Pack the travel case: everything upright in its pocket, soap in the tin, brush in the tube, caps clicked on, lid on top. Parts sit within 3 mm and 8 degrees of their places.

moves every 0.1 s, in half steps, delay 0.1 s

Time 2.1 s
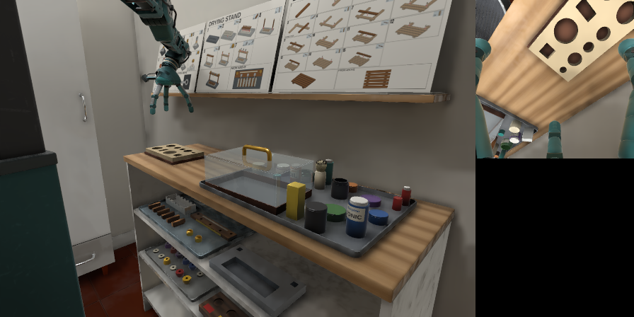C515 R434520518500600500557500582148t500416653i573542653m427542653e440442470

hold
R501502502
R501508507503500500500
R500518516508500501500
R502528527514502499500
R502536532519502498500e498554491
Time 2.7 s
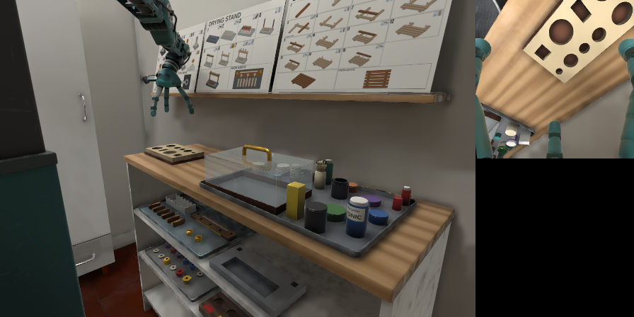C515 R434523521500600505558496582148t500416653i573542653m427542653e440448469

R502540534522502498500e497570484
R500538531523500499500
R500534526522500498500
R501526520519502498500
R500518513514502499500
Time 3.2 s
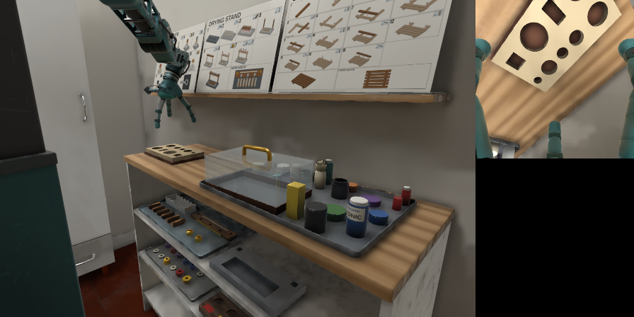C515 R434532529502597523558480579148t500416653i573542653m427542653e439465464

R501510507508500501500
hold
hold
R500502500500502500500
R503504497498508501500t500506500i495497500m505497500
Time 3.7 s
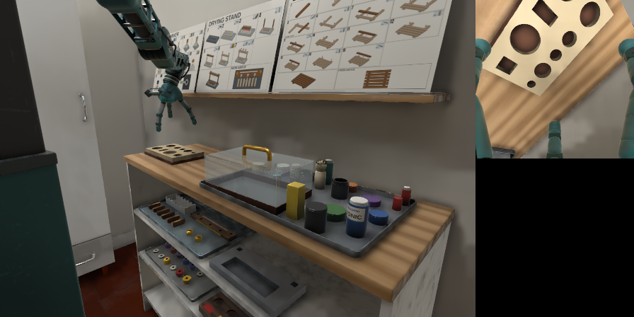C515 R434533530502596526559478578148t500416653i573542653m427542653e439468463

R511508494498514504500t500512500i490494500m510494500
R519512492498522507500t500511500i490494500m510494500
R524516488496530508500t500509500i491495500m509495500
R527514486496534508500t500506500i491495500m509495500
R530516480498536510500t500505500i491495500m509495500
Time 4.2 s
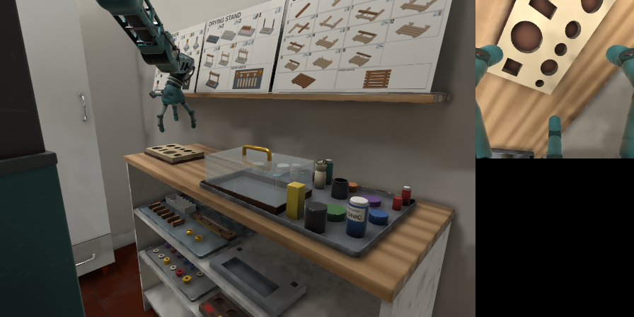C515 R439536527502597523575483564121t500431653i559534653m441534653e443473460

R531514478498538510500t500505500i491495500m509495500
R531514475498538510500t500507500i497498500m503498500
R528512474496538508500t500508500i497498500m503498500
R530514473496538508500t500500501i495497500m505497500
R530512473498538507500t500510500i480489498m520489498
